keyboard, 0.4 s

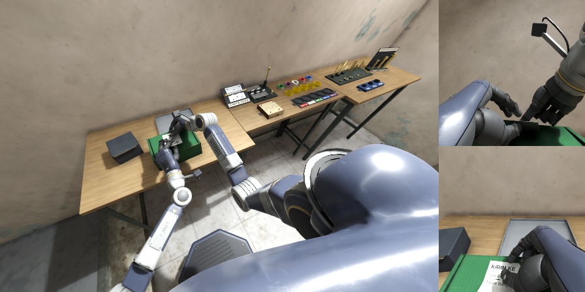R -231 521 475, -66 73 -18, -31 -4 95, 4, tips 16 33 124, 16 61 125, 6 44 74, -10 40 66, -21 39 60. L -204 506 395, -5 31 95, 59 78 -22, 10, tips 14 -35 124, 24 -56 127, 7 -65 124, -10 -42 57, -22 -42 52. Base. Camera 625, 0 80 60, 100 0 0

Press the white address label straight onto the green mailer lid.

R> z3 L> z28 thumb 1 10 -1 index -2 -1 1 middle 0 1 0 ring 0 0 3 little 1 1 4
